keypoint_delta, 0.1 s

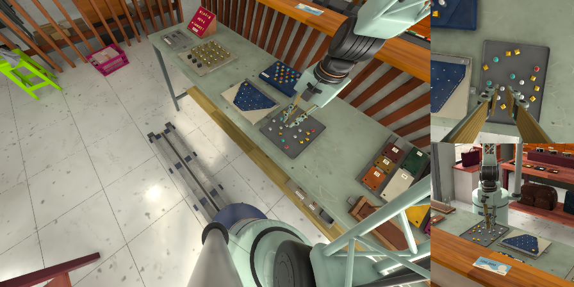R 348 541 394, -1 100 1, 62 1 -79, 22. Camera 1457, 0 89 45, 100 0 0

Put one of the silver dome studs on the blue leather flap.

R499505502502500498502499498
